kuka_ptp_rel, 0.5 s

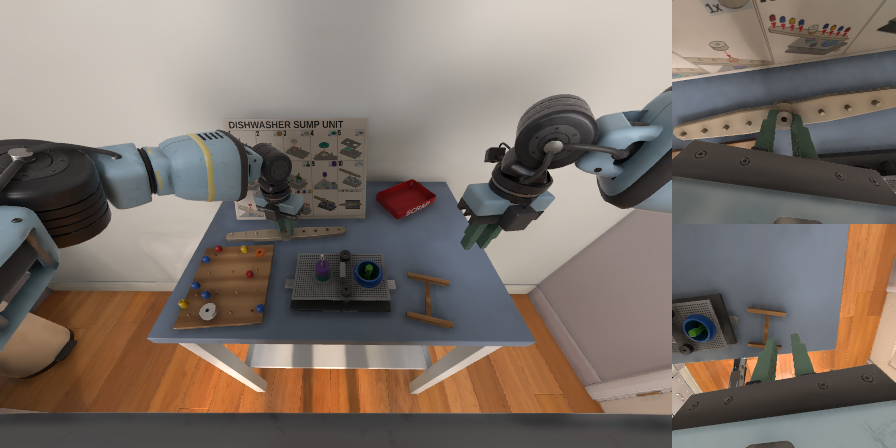R joints 132 55 -103 114 -79 88 -128, 447 -262 162, 0 0 -100, 11 -99 0, 21. L joints 118 19 -114 68 103 -71 27, 602 142 27, 0 1 -100, -34 -94 -1, 21. Torso joints 437. Base. Head 0 46. Camera 178 0 489, 69 0 -72, 0 -100 0

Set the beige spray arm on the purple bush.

R: PTP_REL {A1 -0.11, A2 -0.04, A3 -0.07, A4 -0.06, A5 -0.05, A6 -0.07, A7 -0.02}
L: PTP_REL {A1 8.02, A2 2.11, A3 1.67, A4 14.00, A5 1.90, A6 -3.12, A7 9.35}
L: GRIP(10.6)
